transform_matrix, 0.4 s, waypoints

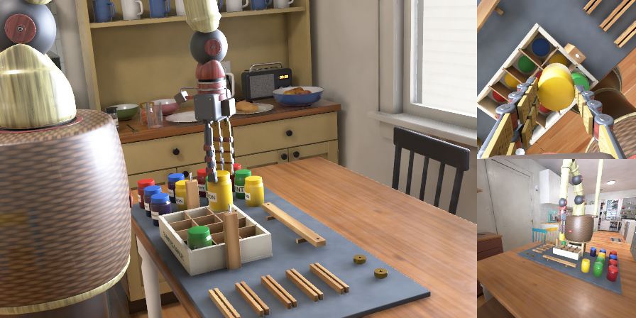R 403 34 235, 0 0 -100, -56 -83 0, 49. Camera 224 -1235 608, 17 95 -26, 98 -20 -7
matrix: 0.828 -0.561 -0.002 0.403 -0.561 -0.828 -0.001 0.034 -0.001 0.002 -1.000 0.235; gripper: 0.049

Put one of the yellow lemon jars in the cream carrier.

matrix: 0.828 -0.560 0.002 0.404 -0.560 -0.828 -0.005 0.028 0.005 0.003 -1.000 0.170; gripper: 0.046
